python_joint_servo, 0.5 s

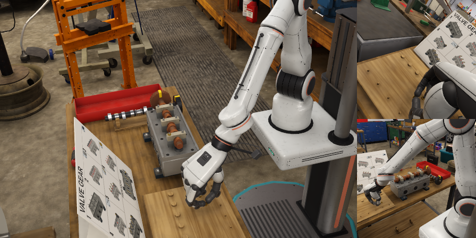R joints -37 11 126 -59 16 66, 507 310 27, -1 -1 -100, 95 31 -1, 0, tips 24 54 155, 26 79 157, 9 61 99, -14 58 88, -31 57 80. Torso joints 472. Base. Camera 758 1172 958, -17 -81 -56, -97 24 -5
arm.servo_j([-0.650, 0.185, 2.206, -1.038, 0.284, 1.149])
arm.gripper.move(0.000)
arm.move_thumb(0.024, 0.054, 0.155)
arm.move_index(0.026, 0.079, 0.157)
arm.move_middle(0.009, 0.061, 0.099)
arm.move_ring(-0.014, 0.058, 0.088)
arm.move_little(-0.031, 0.057, 0.080)
torso.move(0.472)
base.move(0.000, 0.000, 0.000)

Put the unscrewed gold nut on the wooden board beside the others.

arm.servo_j([-0.658, 0.221, 2.218, -1.252, 0.270, 1.387])
arm.move_thumb(0.024, 0.056, 0.154)
arm.move_index(0.026, 0.077, 0.156)
arm.move_middle(0.009, 0.062, 0.099)
arm.move_ring(-0.015, 0.058, 0.088)
arm.move_little(-0.030, 0.057, 0.080)
